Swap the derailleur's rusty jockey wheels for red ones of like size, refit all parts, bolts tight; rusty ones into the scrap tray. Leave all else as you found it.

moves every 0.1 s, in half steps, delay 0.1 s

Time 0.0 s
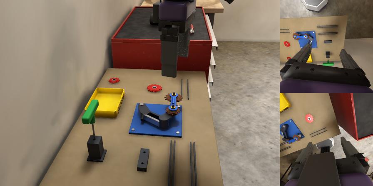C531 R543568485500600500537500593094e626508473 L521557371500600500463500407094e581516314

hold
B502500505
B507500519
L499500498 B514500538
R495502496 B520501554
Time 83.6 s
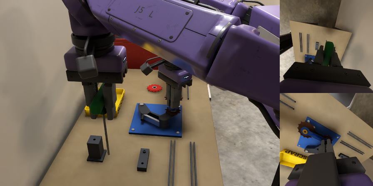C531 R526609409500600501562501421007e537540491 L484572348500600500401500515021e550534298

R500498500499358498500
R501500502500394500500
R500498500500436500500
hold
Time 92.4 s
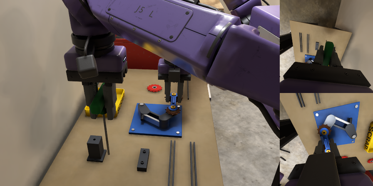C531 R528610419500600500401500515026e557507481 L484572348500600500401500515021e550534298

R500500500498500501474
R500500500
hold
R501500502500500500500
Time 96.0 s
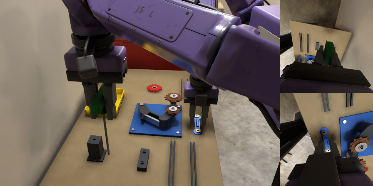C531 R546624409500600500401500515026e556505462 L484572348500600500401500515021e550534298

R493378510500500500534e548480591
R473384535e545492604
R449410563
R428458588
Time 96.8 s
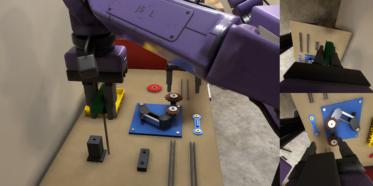C531 R534604423500600499401501515075e564505488 L484572348500600500401500515021e550534298

hold
hold
hold
hold
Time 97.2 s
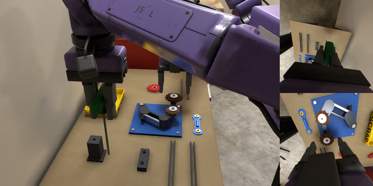C531 R529608428500600500401500515075e562508491 L484572348500600500401500515021e550534298

hold
R498512501
R498524501
R500534500e479512495
R500538500e478512494
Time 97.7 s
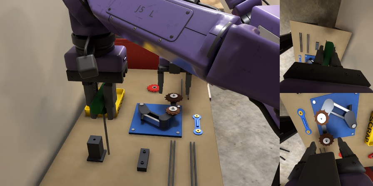C531 R529609428500600500401500515075e562508490 L484572348500600500401500515021e550534298

R500530500
R500520500
hold
hold
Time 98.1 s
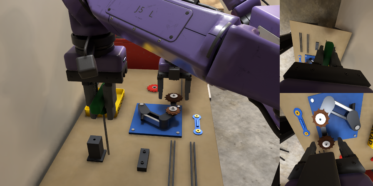C531 R529614428500600500401500515075e559509489 L484572348500600500401500515021e550534298

hold
R501500502500500500460
R501500502500500500460
R500500500500500500460
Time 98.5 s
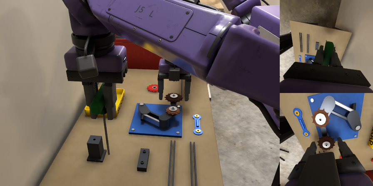C531 R529614428500600500401500515060e558510489 L484572348500600500401500515021e550534298

R500500500500500500490
R500500500500500500490
R500500500500500500490
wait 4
R498494501
R496490501
R496484501
R494482502
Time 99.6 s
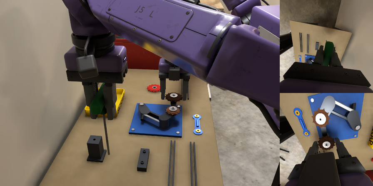C531 R529614428501600500401501515059e559510489 L484572348500600500401500515021e550534298

R494484502
hold
R493492500
hold
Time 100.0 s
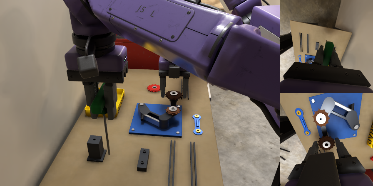C531 R529612428501600500401501515059e559509490 L485572348500600500401500515021e550534298

R494494502
R494494502
R493492500
R493494500
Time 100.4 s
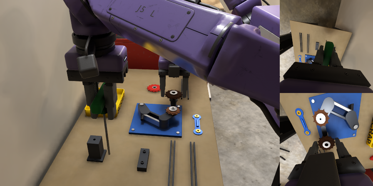C531 R529611428501600500401501515059e560509490 L485572348500600500401500515021e550534298

R491494502
R487494502
R481492504
R471488504
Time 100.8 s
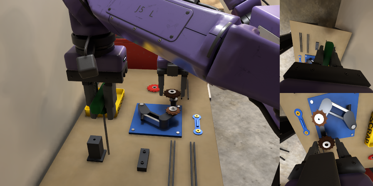C531 R527610429500600500401500515059e560509490 L484572348500600500401500515021e550534298

R456484508
R444480509
R443480510
R449482508
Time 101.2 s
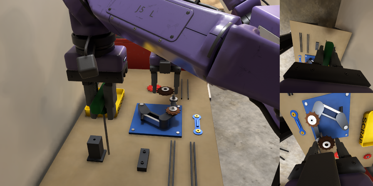C531 R521608430500600500401500515059e559510491 L484572348500600500401500515021e550534298

R466488505
hold
hold
hold
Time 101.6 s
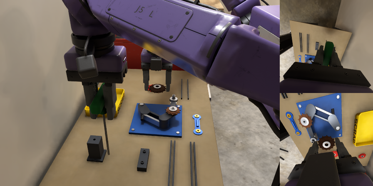C531 R515606430500600500401500515059e558511491 L484572348500600500401500515021e550534298

hold
R474504509e488514507
R444510519
R405518530
R379524538
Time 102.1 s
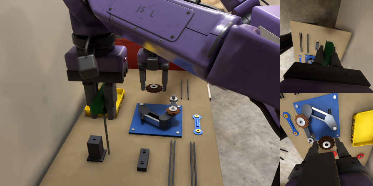C531 R511607432501600500401500515059e556512491 L485572348500600500401500515021e550534298

R363528544
R357528546500498503500e440558487
R354528548e438564484
R359528548e439568478
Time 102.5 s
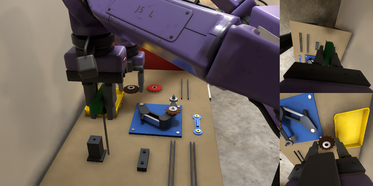C531 R491611438501600500401501514059e548519489 L484572348500600500401500515021e550534298

R381530541e448562477
R411532531
R446524518
hold
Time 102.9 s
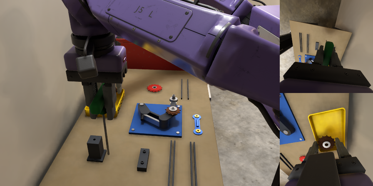C531 R473615444501600500401501514059e540529486 L484572348500600500401500515021e550534298

hold
hold
hold
hold
R500518500
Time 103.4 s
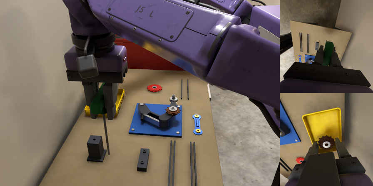C531 R471616444500600500401500514059e538531485 L484572348500600500401500515021e550534298

R500536500
R500552500
R500556500
R500542500
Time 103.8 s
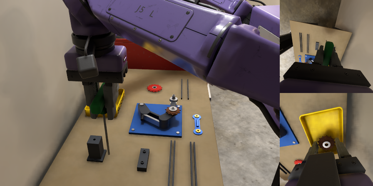C531 R471621444500600500401500514059e537533485 L484572348500600500401500515021e550534298

R500526500500500500510
R500510500500500500508
hold
hold
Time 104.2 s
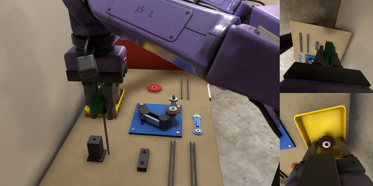C531 R471626444500600500401500514067e536535484 L484572348500600500401500515021e550534298

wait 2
R502490499
R503478500
R504448502
R513422508
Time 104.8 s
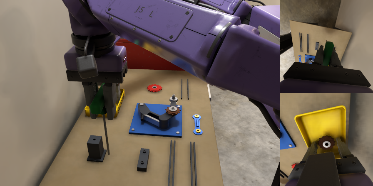C531 R471625444500600500401500514067e536535484 L484572348500600500401500515021e550534298

R537404520e546446538
R568408534500500500509e564440560
R596442549e577448580
R617480560e584462590
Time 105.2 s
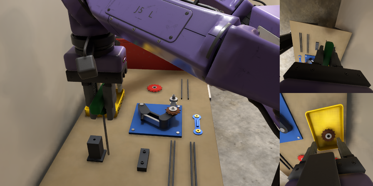C531 R475613446500600500401500514076e542527488 L484572348500600500401500515021e550534298

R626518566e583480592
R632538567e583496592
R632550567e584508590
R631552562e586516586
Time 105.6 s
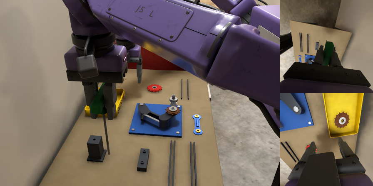C531 R492612456499600500401499514076e554523502 L484572348500600500401500515021e550534298

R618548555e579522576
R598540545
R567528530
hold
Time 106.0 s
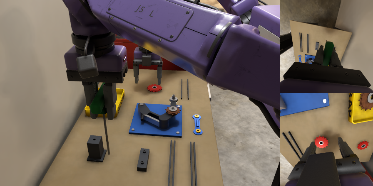C531 R510619465499600500401499514076e567525515 L484572348500600500401500515021e550534298

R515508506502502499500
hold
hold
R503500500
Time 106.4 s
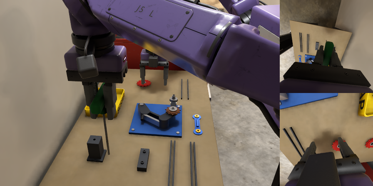C531 R515621467500600500401500515076e570526517 L484572348500600500401500515021e550534298

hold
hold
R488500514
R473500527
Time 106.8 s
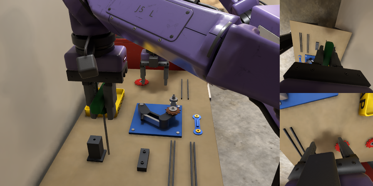C531 R515621467500600500401500515076e570526517 L484572348500600500401500515021e550534298

R451500549
R439500562
R439500565
R447500557e492522509
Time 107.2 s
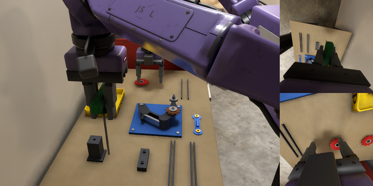C531 R510621473500600500401500515076e569528518 L484572348500600500401500515021e550534298

R466500538e495516506
hold
R492498509500500500500
hold
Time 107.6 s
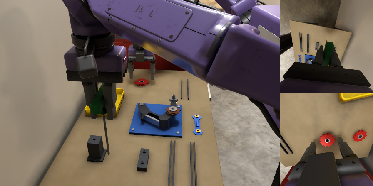C531 R503621480500600500401500515076e568530519 L484572348500600500401500515021e550534298

hold
hold
R500512500
R502522499
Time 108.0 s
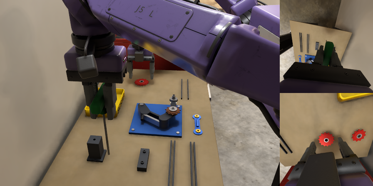C531 R502621480500600500401500515076e568531519 L484572348500600500401500515021e550534298

R502532499
R500534497
R500528500
R500518500
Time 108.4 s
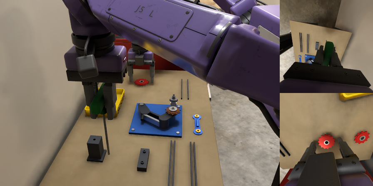C531 R503625480500600500401500515076e567531518 L484572348500600500401500515021e550534298

R500510500
hold
hold
R500500500500500500460
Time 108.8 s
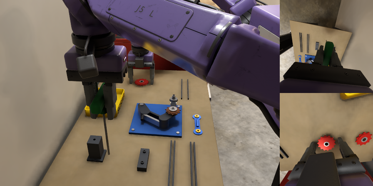C531 R503627480500600500401500515076e566532518 L484572348500600500401500515021e550534298

R500500500500500500460
R500500500500500500460
R500500500500500500490
R500500500500500500490
R500500500500500500490
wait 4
R500496500
R502488499
R506474488
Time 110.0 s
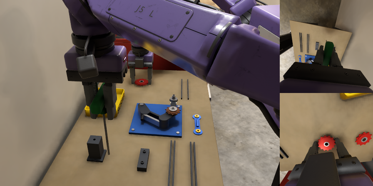C531 R502627480500600500401500515059e566532518 L484572348500600500401500515021e550534298

R514462472
R530454443e509472488
R544450415e505462479
R555450392e499454468
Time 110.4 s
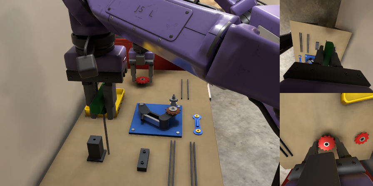C531 R504622477500600500401500515059e567529518 L484572348500600500401500515021e550534298

R562450382e495448459
R563450376
R565450377
R564450375
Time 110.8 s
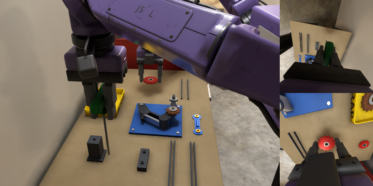C531 R512615460500600501401499515059e567522512 L484572348500600500401500515021e550534298

R565452377
R564456375e486450428
R562468379
R550498403
